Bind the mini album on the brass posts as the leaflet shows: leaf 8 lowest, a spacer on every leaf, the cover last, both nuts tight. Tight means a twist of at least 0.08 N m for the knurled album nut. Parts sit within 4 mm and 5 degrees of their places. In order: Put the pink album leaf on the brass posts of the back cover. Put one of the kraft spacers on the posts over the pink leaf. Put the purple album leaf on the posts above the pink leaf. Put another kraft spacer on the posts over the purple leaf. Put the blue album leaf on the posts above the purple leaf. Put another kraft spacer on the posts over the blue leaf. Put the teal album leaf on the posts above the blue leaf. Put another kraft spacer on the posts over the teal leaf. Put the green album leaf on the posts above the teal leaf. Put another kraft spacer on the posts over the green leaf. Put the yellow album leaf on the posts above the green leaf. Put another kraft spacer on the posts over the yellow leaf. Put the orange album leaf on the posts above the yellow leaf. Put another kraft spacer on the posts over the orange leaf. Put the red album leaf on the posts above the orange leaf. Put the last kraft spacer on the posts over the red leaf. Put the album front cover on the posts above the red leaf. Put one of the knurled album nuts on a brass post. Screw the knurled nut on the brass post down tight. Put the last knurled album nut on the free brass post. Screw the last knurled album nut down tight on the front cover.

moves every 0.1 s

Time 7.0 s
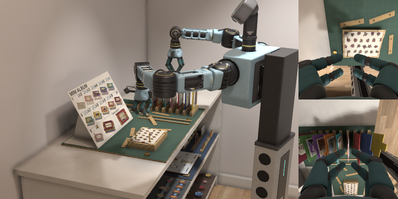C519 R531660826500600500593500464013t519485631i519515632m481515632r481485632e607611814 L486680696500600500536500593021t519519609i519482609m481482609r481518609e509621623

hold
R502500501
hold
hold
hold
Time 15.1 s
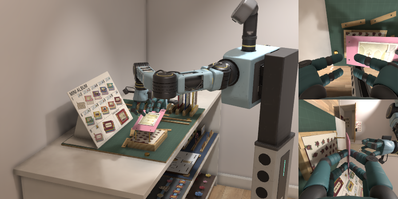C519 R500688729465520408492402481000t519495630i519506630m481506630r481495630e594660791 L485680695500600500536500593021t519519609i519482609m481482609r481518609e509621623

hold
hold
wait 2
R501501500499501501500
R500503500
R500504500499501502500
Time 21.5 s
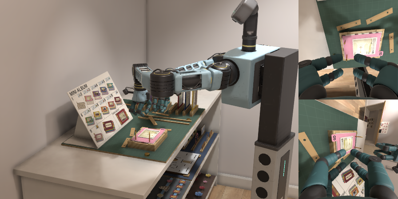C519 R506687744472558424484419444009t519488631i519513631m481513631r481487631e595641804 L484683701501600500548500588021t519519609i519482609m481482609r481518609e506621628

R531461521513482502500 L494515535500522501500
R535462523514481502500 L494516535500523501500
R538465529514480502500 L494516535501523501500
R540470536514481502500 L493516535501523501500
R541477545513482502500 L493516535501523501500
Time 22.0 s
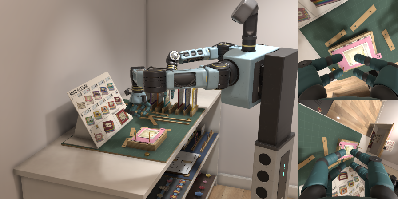C519 R521672755489572432504432427009t519488631i519513631m481513631r481487631e602628812 L480690715500600499574500568021t519519609i519482609m481482609r481518609e500622643

R541482551512484502500 L493516535501523501500
R541486554511485501500 L493516535501523501500
R540488555511485501500 L493516535501523501500
R540489555511485501500 L493516535501523501500
R539490555511485501500 L493516535501522501500
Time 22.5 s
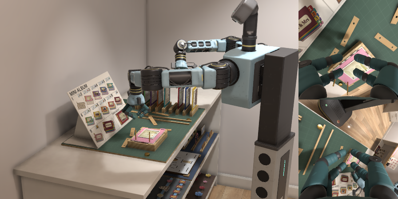C519 R538666778500583444522445419009t519488631i519513631m481513631r481487631e614622818 L477697730500600499592500539021t519519609i519482609m481482609r481518609e497626658

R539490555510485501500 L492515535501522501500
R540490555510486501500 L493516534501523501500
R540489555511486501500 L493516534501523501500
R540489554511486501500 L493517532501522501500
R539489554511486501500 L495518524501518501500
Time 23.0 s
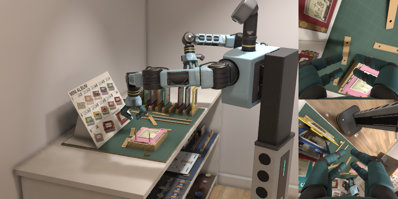C519 R555662801507590457540458418009t519488631i519513631m481513631r481487631e627618822 L474705745500600500600500507021t519519609i519482609m481482609r481518609e499630675

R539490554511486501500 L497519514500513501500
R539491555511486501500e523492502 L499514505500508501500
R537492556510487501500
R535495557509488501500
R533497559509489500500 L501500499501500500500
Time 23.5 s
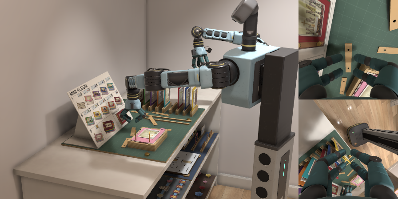C519 R570659826512595472556471422009t519488631i519513631m481513631r481487631e638616823 L473710749500600500600500495021t519519609i519482609m481482609r481518609e501633681

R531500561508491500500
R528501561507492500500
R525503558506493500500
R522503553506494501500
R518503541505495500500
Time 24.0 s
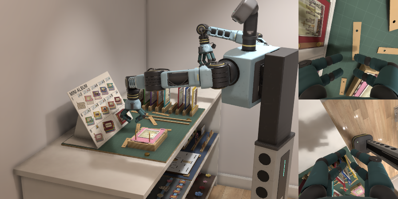C519 R582660851513597482565478427009t519488631i519513631m481513631r481487631e641616823 L473710749500600500600500495021t519519609i519482609m481482609r481518609e501633680

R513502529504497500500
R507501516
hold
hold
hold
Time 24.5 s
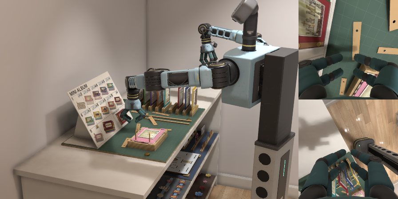C519 R585660859514598485567480428009t519488631i519513631m481513631r481487631e640616823 L473710749500600500600500495021t519519609i519482609m481482609r481518609e501633680

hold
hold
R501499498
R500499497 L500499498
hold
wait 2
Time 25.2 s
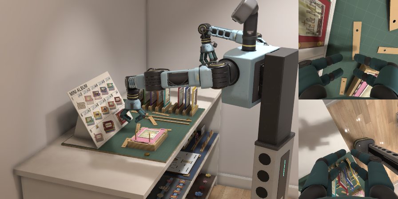C519 R585660859514598485567480428009t519488631i519513631m481513631r481487631e640616823 L473710749500600500600500495021t519519609i519482609m481482609r481518609e501633680

hold
L510500505500502500500
L520500512500504500500
L532500521500507500500
L541499527500509500500e506498522
Re496496500 L546499531500510500500
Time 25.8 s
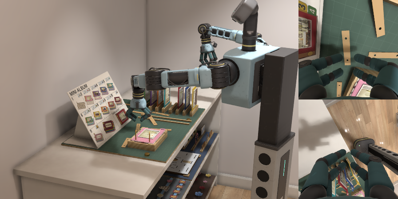C519 R585660859514598485567480428009t519488631i519513631m481513631r481487631e640616823 L481710755500600500599500488021t519519609i519482609m481482609r481518609e502633684

L548499533500510500500
L549499533500511500500
L549499532501511500500
L546499530501510500500
L542499527501509499500
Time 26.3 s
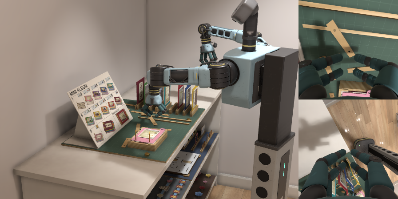C519 R585660859514598485567480428009t519488631i519513631m481513631r481487631e640615823 L502710769499600500596501473021t519519609i519482609m481482609r481518609e507633696

L533500521500507499500
L524500515500505500500
L514500508
L507499503
hold
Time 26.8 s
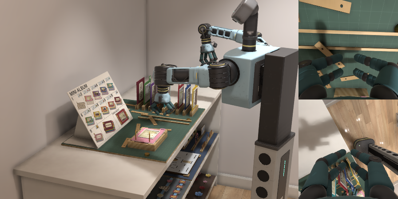C519 R585660859514598485567480428009t519488631i519513631m481513631r481487631e640615823 L512710776499600500594500466021t519519609i519482609m481482609r481518609e511634702

hold
hold
B501500501
B505499510
B512497526
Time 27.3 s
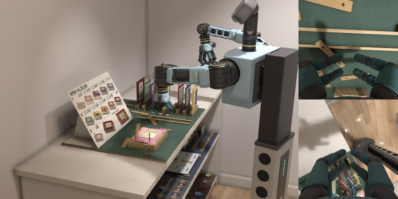C519 R582660859514598486568480430009t519488631i519513631m481513631r481487631e638615823 L510710775499600500595501468021t519519609i519482609m481482609r481518609e511634702

B520495543
B526493556
B529493563
B529493563
B527494556
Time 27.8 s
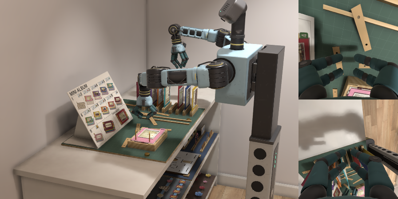C519 R537661860517598489581480446009t519488631i519513631m481513631r481487631e603615835 L485710762500600500599500489021t519519609i519482609m481482609r481518609e503634691

B521495543
B512497526
hold
hold
hold
